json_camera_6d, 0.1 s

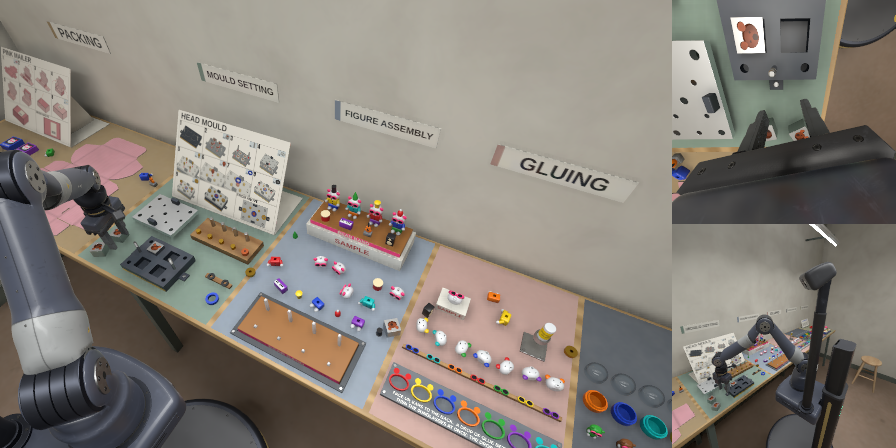R -642 42 1123, 0 68 74, -19 72 -66, 48. Base. Camera 1736, 0 -67 -74
{"arm": {"position": [-0.642, 0.042, 1.123], "rotation": [0.981, 0.145, -0.127, -0.193, 0.722, -0.664], "gripper": 0.048}, "base": [0.000, 0.000, 0.000]}

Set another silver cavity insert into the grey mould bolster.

{"arm": {"position": [-0.696, 0.041, 1.126], "rotation": [0.999, 0.029, -0.023, -0.037, 0.736, -0.676], "gripper": 0.054}, "base": [0.000, 0.000, 0.000]}
